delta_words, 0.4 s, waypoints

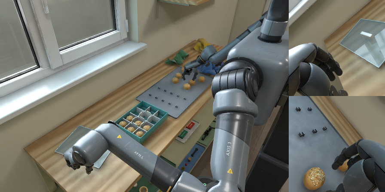R 290 730 1202, 0 100 1, -96 0 29, 26, tips 17 17 123, 26 75 125, 6 44 75, -13 40 66. L -222 633 446, 0 100 0, 77 0 -64, 29, tips 17 -24 123, 26 -70 125, 6 -70 124, -13 -40 67. Base. Camera 801, -1 59 81, 100 1 0

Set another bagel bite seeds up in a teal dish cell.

R left 11 down 30 near 18 tipaway 0 open 5t500497501i501504500m500500500r500500500 L open 1t500500500i500500499m500500500r500500500 B500500500
